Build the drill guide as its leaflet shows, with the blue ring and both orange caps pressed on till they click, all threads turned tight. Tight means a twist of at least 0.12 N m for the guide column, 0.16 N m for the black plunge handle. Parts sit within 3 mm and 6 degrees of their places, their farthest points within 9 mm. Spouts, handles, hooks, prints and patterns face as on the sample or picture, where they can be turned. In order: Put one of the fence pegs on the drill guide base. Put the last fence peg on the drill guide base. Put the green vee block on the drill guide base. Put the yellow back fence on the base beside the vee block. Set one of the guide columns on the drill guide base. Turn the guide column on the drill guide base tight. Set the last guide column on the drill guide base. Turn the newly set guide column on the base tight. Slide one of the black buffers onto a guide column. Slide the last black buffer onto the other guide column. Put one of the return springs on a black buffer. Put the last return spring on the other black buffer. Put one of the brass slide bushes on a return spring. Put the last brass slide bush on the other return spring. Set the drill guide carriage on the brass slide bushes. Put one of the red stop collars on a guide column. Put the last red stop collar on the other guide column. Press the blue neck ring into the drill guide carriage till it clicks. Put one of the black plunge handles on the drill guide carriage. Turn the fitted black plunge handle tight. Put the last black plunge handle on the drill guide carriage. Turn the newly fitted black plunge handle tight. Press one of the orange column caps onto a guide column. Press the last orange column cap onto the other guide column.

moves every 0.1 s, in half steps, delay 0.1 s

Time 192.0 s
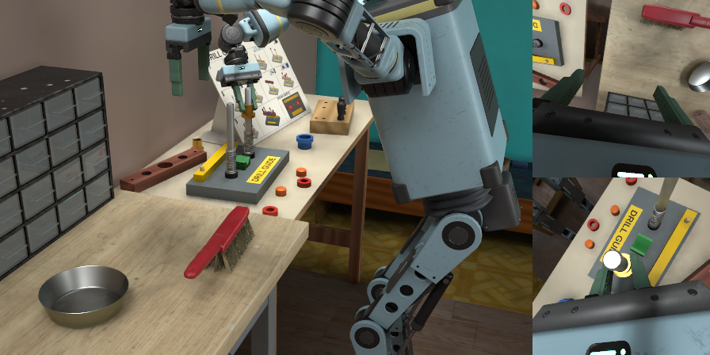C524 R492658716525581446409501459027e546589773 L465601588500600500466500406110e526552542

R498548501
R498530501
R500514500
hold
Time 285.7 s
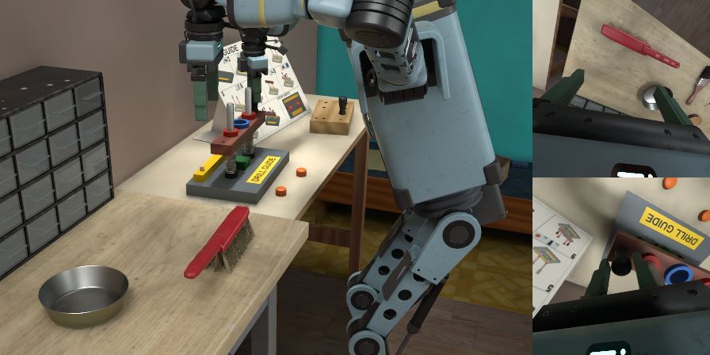C524 R495653731501600500543500410036e544591789 L477602551500600500491500400110e547552523

R500498500498394500500
R500500500498394500500e502500502
R500500500500394500500
R500500500500394500500
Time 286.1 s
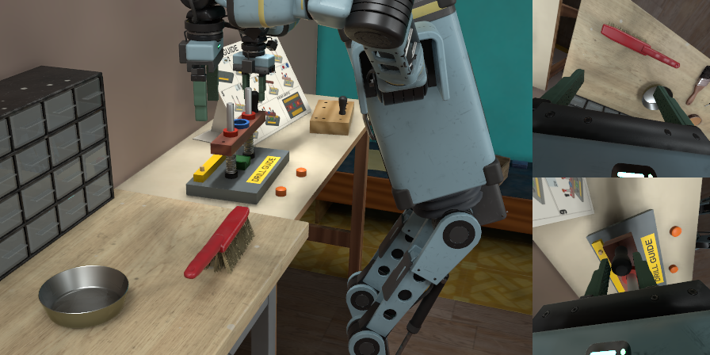C524 R495652731501600500597499476036e544591789 L477602551500600500491500400110e547552523

R500500500500392500500e500498500
R500500500500394502500
R500498500498394502500
R500502500500394500500
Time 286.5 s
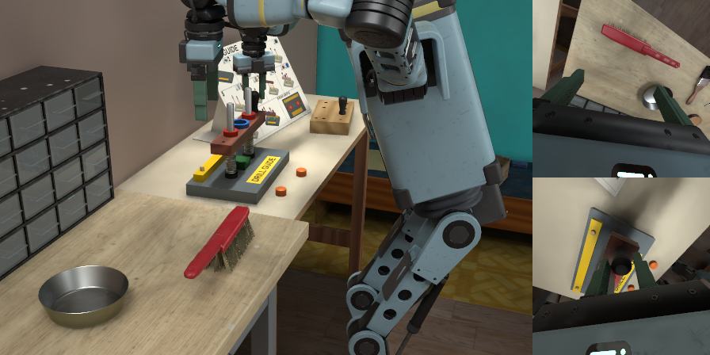C524 R495652731501600500585499553036e544592789 L477601551500600500491500400110e547552523

R500500500500394500500e498498498
R500500500500392500500
R500500500498394500500
R500500500498394500500e502498502
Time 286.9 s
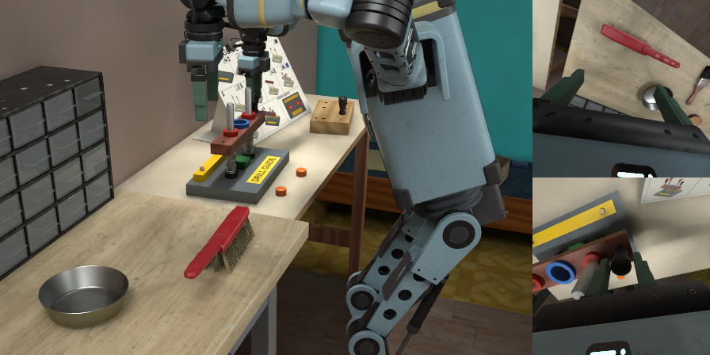C524 R495652731501600500531500595036e544592789 L477602551500600500491500400110e547552523

R500500500500394500500
R500500500500394500500
R500500500500398500500
R500500500498420502500e502498500
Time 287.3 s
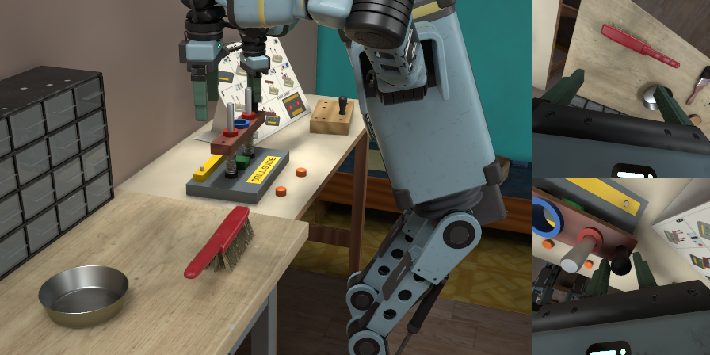C524 R495652731501600500447501585036e544592789 L477601551500600500491500400110e547552523

R500500500498446500500
R500500500500472500500
hold
hold
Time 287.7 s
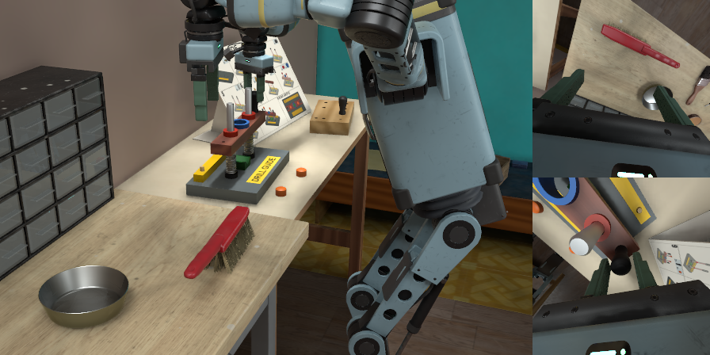C524 R495652731501600500427501568036e544592789 L477601551500600500491500400110e547552523

R500500500500500500463
hold
hold
hold
